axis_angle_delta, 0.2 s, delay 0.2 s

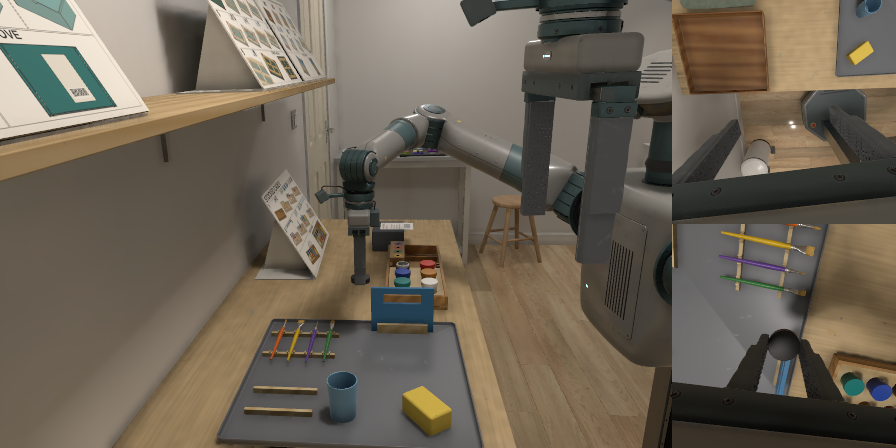R 572 -242 156, 1 1 -100, -5 -100 -1, 44. L 395 396 477, 0 0 -100, 0 -100 0, 128. Base. Camera 594 861 627, 3 -95 -30, -100 -2 -4

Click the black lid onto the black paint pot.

right position: -5.8 -13.3 0.7; rotation: -0.24 0.27 -0.93 1.8; gripper: 3.4
left position: 0.0 0.0 0.0; rotation: 0.99 -0.11 0.05 0.1
base: 0.0 0.0 0.0
